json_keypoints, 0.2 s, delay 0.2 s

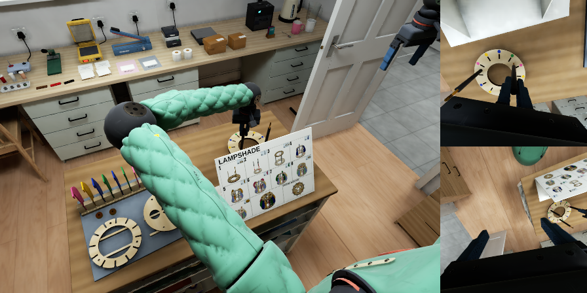R 631 -391 535, 0 0 -100, 0 100 0, 110. L 797 50 170, 0 0 -100, 34 94 0, 12. Base. Camera 107 410 970, 61 -22 -76, -31 -95 3
{"right": {"points": [631.7, -391.0, 655.0, 631.4, -455.9, 534.9, 631.4, -325.9, 535.0]}, "left": {"points": [796.9, 50.3, 289.5, 802.0, 65.2, 169.5, 791.1, 35.0, 169.6]}, "base": [0.0, 0.0, 0.000]}

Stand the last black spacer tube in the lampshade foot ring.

{"right": {"points": [631.9, -390.7, 654.6, 631.7, -455.7, 534.6, 631.7, -325.7, 534.6]}, "left": {"points": [796.4, 50.7, 246.0, 801.1, 63.9, 125.9, 791.2, 36.4, 126.1]}}
